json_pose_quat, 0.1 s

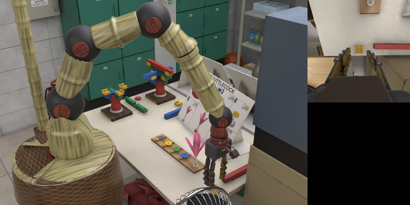R 507 -238 68, -1 1 -100, 99 15 0, 56. Base. Camera -177 -1082 983, 40 79 -47, 88 -47 -3
{"arm": {"position": [0.507, -0.238, 0.068], "rotation": [0.004, -0.651, -0.759, 0.000], "gripper": 0.056}, "base": [0.000, 0.000, 0.000]}

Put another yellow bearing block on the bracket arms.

{"arm": {"position": [0.507, -0.238, 0.063], "rotation": [0.002, -0.652, -0.758, 0.000]}}
